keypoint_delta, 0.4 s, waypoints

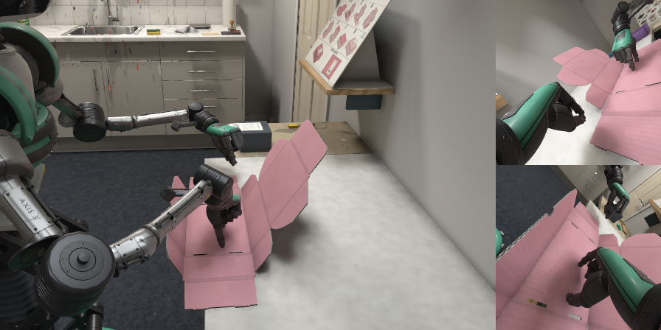R -58 598 861, 12 99 0, -2 0 100, 41, tips 13 10 125, 14 88 126, 6 44 72, -10 40 64, -21 40 58. L -38 549 1169, 41 80 -44, -55 60 58, 0, tips 14 -38 125, 17 -49 125, 6 -44 72, -10 -40 64, -21 -39 58. Base. Camera 1415, 0 43 90, 100 -1 0

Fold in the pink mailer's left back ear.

R501510497498499492498500508t501494500i500503500m500500499r500500499l500500499 L562538457501499498503498501t500496499i501499500m500500500r500500499l501500500 B500500500
